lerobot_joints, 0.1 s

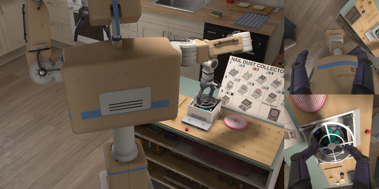R joints 80 79 -111 103 -60 -8 -5, 261 -503 122, 0 0 -100, -45 89 0, 65, tips 0 -41 146, 0 41 146. L joints 158 2 -108 93 -70 67 -89, 275 72 559, 0 0 -100, 0 -100 0, 126, tips 0 75 146, 0 -74 147. Torso joints 701. Base. Camera -1074 140 1148, 81 -17 -56, -22 -97 -2
{"right_j1.pos": 79.8, "right_j2.pos": 79.3, "right_j3.pos": -110.7, "right_j4.pos": 102.9, "right_j5.pos": -60.2, "right_j6.pos": -8.4, "right_j7.pos": -5.0, "right_grip.pos": 52, "right_thumb_x.pos": 0.0, "right_thumb_y.pos": -41.0, "right_thumb_z.pos": 145.8, "right_index_x.pos": 0.0, "right_index_y.pos": 40.9, "right_index_z.pos": 146.3, "left_j1.pos": 158.0, "left_j2.pos": 2.1, "left_j3.pos": -108.5, "left_j4.pos": 92.8, "left_j5.pos": -70.4, "left_j6.pos": 67.1, "left_j7.pos": -88.8, "left_grip.pos": 100, "left_thumb_x.pos": 0.0, "left_thumb_y.pos": 74.6, "left_thumb_z.pos": 146.0, "left_index_x.pos": 0.0, "left_index_y.pos": -74.0, "left_index_z.pos": 146.6, "t1.pos": 701.2, "forward.pos": 0.0, "left.pos": 0.0, "turn_left.pos": 0.0}

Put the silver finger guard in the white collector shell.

{"right_j1.pos": 79.2, "right_j2.pos": 79.1, "right_j3.pos": -111.0, "right_j4.pos": 102.4, "right_j5.pos": -59.3, "right_j6.pos": -8.4, "right_j7.pos": -5.9, "right_grip.pos": 40, "right_thumb_x.pos": 0.0, "right_thumb_y.pos": -26.2, "right_thumb_z.pos": 143.8, "right_index_x.pos": 0.0, "right_index_y.pos": 18.5, "right_index_z.pos": 142.4, "left_j1.pos": 158.0, "left_j2.pos": 2.1, "left_j3.pos": -108.4, "left_j4.pos": 92.8, "left_j5.pos": -70.4, "left_j6.pos": 67.1, "left_j7.pos": -88.7, "left_grip.pos": 100, "left_thumb_x.pos": 0.0, "left_thumb_y.pos": 74.6, "left_thumb_z.pos": 146.0, "left_index_x.pos": 0.0, "left_index_y.pos": -74.0, "left_index_z.pos": 146.6, "t1.pos": 701.2, "forward.pos": 0.1, "left.pos": 0.1, "turn_left.pos": 0.0}
